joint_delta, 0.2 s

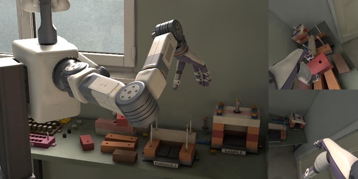R joints 110 89 -76 125 -92 88 -145, 420 -381 491, 0 0 -100, 100 0 0, 96, tips 15 -12 123, 21 106 124, 4 106 125, -13 107 122, -28 104 102. L joints 84 57 -111 126 38 -47 59, 457 148 191, 1 0 -100, -85 53 -1, 48, tips 15 -15 124, 23 -78 125, 6 -78 125, -10 -42 56, -22 -41 51. Torso joints 820. Base. Camera -459 -1431 896, 50 81 -30, 85 -53 0

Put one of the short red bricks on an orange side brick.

R500501500500501500500500t500500500 L544422517441603511433485t504459486i498522495m499522493r500501500l500500500 B500500500
